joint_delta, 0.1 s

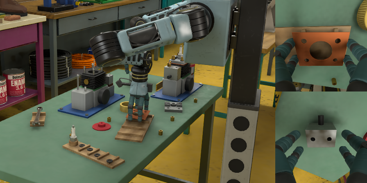R joints 78 76 -98 108 81 -72 9, 420 -359 74, 0 0 -100, 91 43 0, 75, tips 19 -46 131, 19 46 131, -19 46 132, -19 -46 132. L joints 74 35 -111 128 -120 75 12, 278 79 32, 0 0 -100, 5 -100 0, 91, tips 19 53 131, 19 -54 132, -19 -54 131, -19 54 132. Torso joints 709. Base. Camera -150 1585 648, 26 -91 -32, -96 -29 3

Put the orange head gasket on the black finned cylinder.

R500500500500500500500501t500500500i500500500m500500500r500500500 L543500550514576535481485t500491501i500514502m500515502r500487502 B500500500
